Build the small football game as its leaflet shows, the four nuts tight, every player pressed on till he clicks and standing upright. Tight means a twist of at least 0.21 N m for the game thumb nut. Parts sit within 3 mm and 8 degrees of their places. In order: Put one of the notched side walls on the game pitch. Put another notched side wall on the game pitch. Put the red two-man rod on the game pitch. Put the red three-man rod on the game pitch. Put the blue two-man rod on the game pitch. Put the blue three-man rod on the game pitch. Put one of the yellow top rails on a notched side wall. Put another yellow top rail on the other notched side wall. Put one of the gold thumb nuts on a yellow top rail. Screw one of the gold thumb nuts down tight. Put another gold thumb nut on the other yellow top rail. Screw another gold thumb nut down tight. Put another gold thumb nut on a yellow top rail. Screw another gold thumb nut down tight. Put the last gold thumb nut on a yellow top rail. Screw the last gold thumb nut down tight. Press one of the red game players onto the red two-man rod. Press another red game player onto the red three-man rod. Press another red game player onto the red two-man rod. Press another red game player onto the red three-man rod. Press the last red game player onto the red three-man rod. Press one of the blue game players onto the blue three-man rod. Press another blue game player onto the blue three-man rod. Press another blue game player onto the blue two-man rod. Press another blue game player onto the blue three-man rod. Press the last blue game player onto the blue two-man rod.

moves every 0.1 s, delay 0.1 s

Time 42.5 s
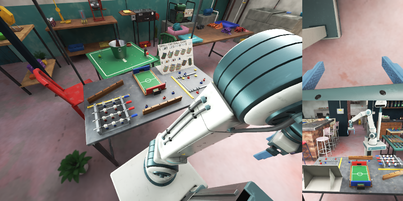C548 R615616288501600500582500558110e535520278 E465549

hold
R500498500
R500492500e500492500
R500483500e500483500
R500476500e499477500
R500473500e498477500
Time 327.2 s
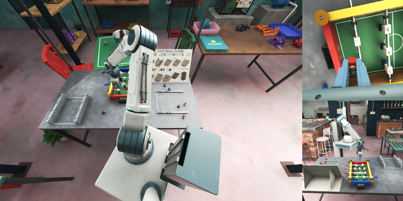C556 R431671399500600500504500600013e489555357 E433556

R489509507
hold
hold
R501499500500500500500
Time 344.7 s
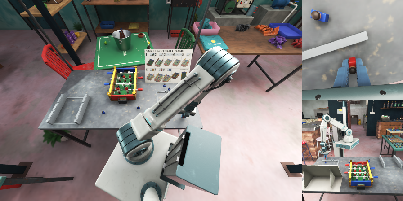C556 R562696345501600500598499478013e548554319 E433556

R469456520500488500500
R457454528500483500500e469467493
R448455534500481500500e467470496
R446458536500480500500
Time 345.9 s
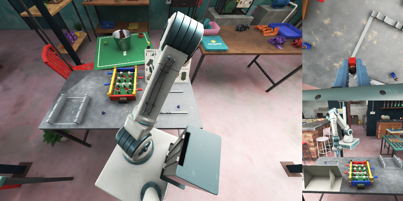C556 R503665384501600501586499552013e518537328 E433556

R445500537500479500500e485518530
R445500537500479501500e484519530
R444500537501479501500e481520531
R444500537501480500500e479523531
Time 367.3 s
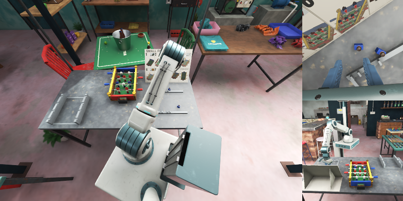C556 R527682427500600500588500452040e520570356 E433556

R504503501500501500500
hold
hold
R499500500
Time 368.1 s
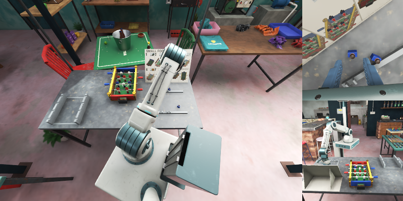C556 R530684427500600500586500450040e522572357 E433556

R499534499
R500528500
R500519499
R500512500
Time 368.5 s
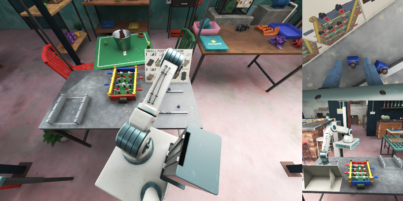C556 R530696427500600500586500450040e522580360 E433556

R500505500
hold
hold
R500500500500500500472
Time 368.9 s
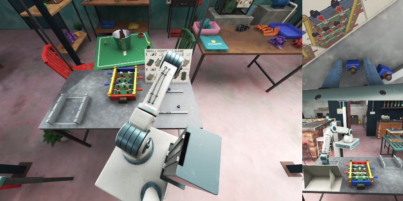C556 R530699427500600500586500450040e522582361 E433556

hold
hold
hold
hold
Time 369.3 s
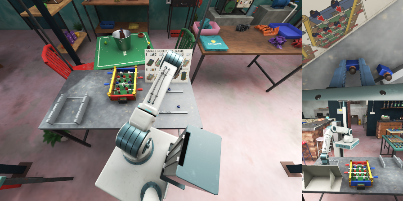C556 R530699427500600500586500450023e522582361 E433556

hold
R500494500
R499488499e502491496
R498478495e502481492
R497472489e501473488
R493473477e499465484
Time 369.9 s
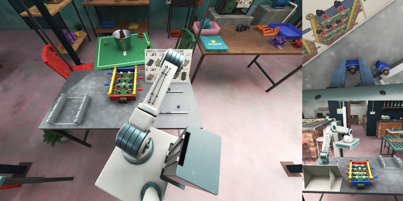C556 R530695427500600500586500450023e522579359 E433556

R489481467e498464483
R489491468e497472486
R492497477e498483491
R496500488e499493496
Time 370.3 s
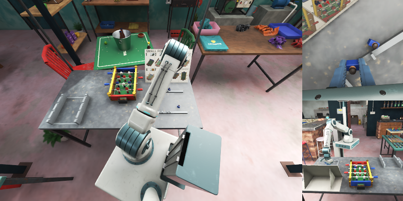C556 R526687416500600501586500450023e522565353 E433556

Re500497499
hold
hold
hold
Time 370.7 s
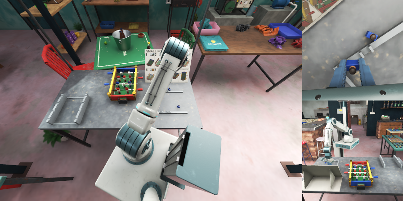C556 R525687413500600500586500450023e521563352 E433556

B504500500
B516500500
B532500501
B547500502
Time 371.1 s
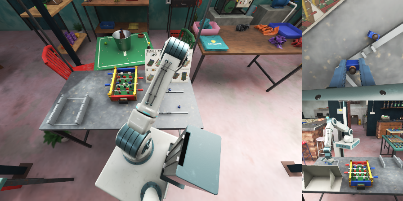C556 R525687413500600501586501450023e522563352 E433556

B556500504
B558501503
B553501503
B542500501
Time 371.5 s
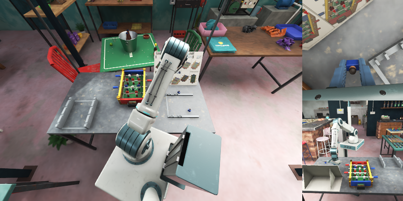C556 R525687413500600500586500450023e525564351 E433556

B526500498
hold
hold
hold
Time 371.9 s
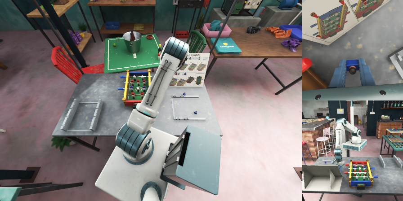C556 R525687413500600500586500450023e522564352 E433556

hold
hold
hold
R500494500 B500500500
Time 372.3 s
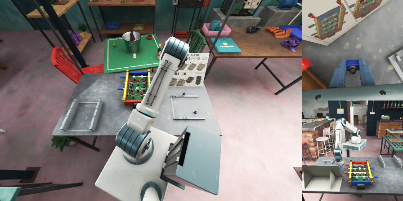C556 R525687413500600500586500450023e521564352 E433556

R499487501
R493475504500498500500
R484468509500495500500
R470468518500490500500
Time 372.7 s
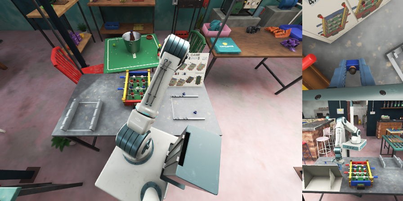C556 R523680414500600501587500451023e520561351 E433556

R458477526500486500500
R448488532500483500500e478508516
R445496534500482500500e477515520
R444499534500482500500e475520522
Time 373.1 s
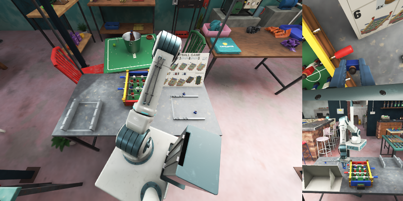C556 R506672425500600500595500470023e513558353 E433556

R444500534500483500500e472522522
R446501533500483500500e472525521
R451503530501484500500
R463507523501488500500
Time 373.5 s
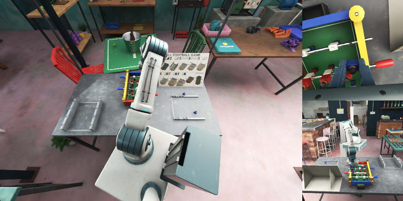C556 R484672438500600500600500493023e502567362 E433556

R476509515501492500500
R489507507
hold
hold
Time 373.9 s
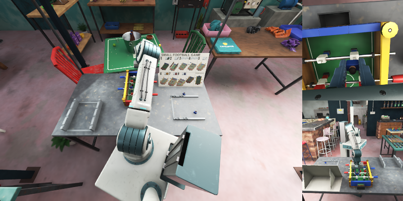C556 R475675443500600501600500503023e495575367 E433556

hold
hold
R500501500
R501503499500499500500
R502505499
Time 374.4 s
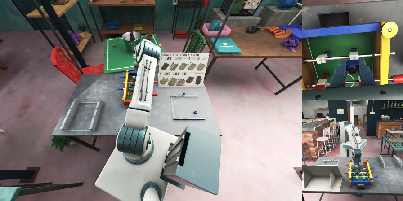C556 R475675443500600501600500503023e495575367 E433556

R503505499
R502505499
R501504500
R501505500
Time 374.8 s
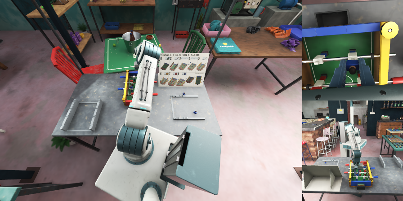C556 R476677443500600501600500504023e495576367 E433556

R500505500500499500500
R500506500
R500505500
R500506500
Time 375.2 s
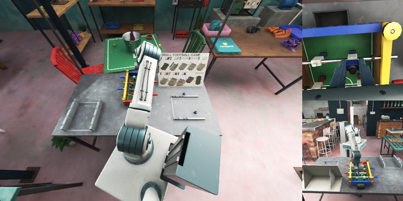C556 R476679443500600501600500505023e495577368 E433556

R500506500
R500505500
R500505500
hold
hold
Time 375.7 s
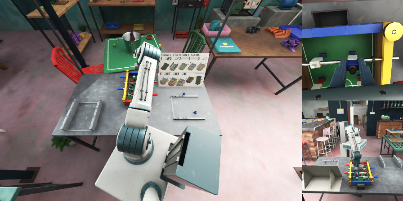C556 R476680443500600501600500505023e495578368 E433556

R500500501
hold
hold
hold
hold
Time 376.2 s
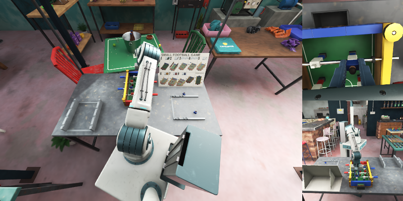C556 R476680443500600501600500505023e495578368 E433556

R500502499500500500513
R500503498
R500498499
R500488500500501500500
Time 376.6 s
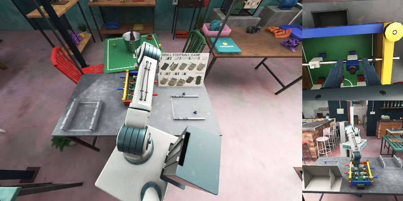C556 R476681443500600501600500505036e495578368 E433556

R500475500
R503466498500501500500
R513468494500504500500
R526477488500508500500
